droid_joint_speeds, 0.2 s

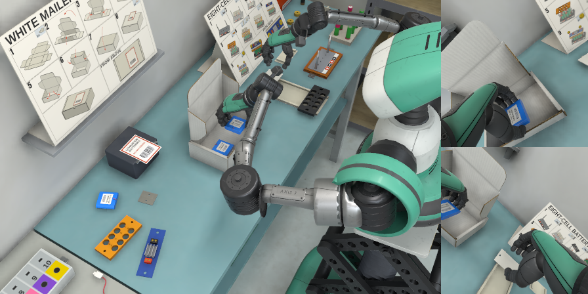R joints 63 72 -44 121 67 -77 36, 494 -267 1019, -1 0 -100, 99 13 -1, 37, tips 15 21 124, 21 72 125, 4 73 125, -13 73 121, -27 75 109. L joints 83 19 -79 100 43 -91 76, 514 -41 944, -3 0 -100, -100 -1 3, 51, tips 15 -12 125, 21 -78 125, 4 -79 125, -13 -79 122, -28 -74 109. Torso joints 246. Base. Camera 10 925 2062, 33 -57 -75, -87 -50 -1

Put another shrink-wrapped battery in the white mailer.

[0.00, 0.00, 0.00, 0.02, 0.00, -0.01, 0.01, 0.61, 0.000, 0.000, 0.000, 0.000, 0.000, 0.000, 0.000, 0.000, 0.000, 0.000, 0.000, 0.000, 0.000, 0.000, 0.000, -0.01, -0.15, -0.03, -0.24, -0.09, 0.10, -0.04, 0.62, 0.000, 0.000, 0.000, 0.000, 0.000, 0.000, 0.000, 0.000, 0.000, 0.000, 0.000, 0.000, 0.000, 0.000, 0.000, 0.000, 0.000, 0.000, 0.00]
